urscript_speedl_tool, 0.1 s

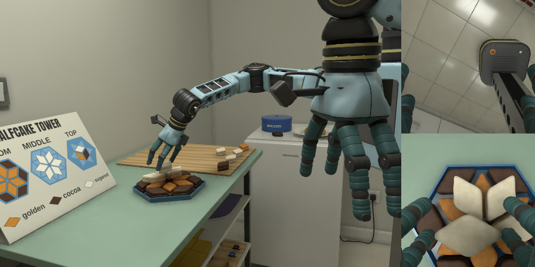R -143 309 1037, -44 88 20, 40 -1 92, 69, tips 19 -43 131, 19 42 131, -19 44 131, -19 -44 130. L 167 148 372, 0 100 0, -12 0 99, 112, tips 19 66 131, 19 -66 131, -19 -66 131, -19 66 131. Base. Camera 419, -1 21 98, 100 4 0

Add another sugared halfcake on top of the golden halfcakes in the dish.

speedl(in_tool([-0.003, -0.042, 0.015, 0.00, 0.00, 0.00]), a=5) # right
rq_move(97) # right
set_thumb([0.000, 0.000, 0.000]) # right
set_index([0.000, 0.000, 0.000]) # right
set_middle([0.000, 0.000, 0.000]) # right
set_ring([0.000, 0.000, 0.000]) # right
speedl(in_tool([0.000, 0.000, 0.000, 0.00, 0.00, 0.00]), a=5) # left
rq_move(0) # left
set_thumb([0.000, 0.000, 0.000]) # left
set_index([0.000, 0.000, 0.000]) # left
set_middle([0.000, 0.000, 0.000]) # left
set_ring([0.000, 0.000, 0.000]) # left
set_base([0.000, 0.000, 0.00])
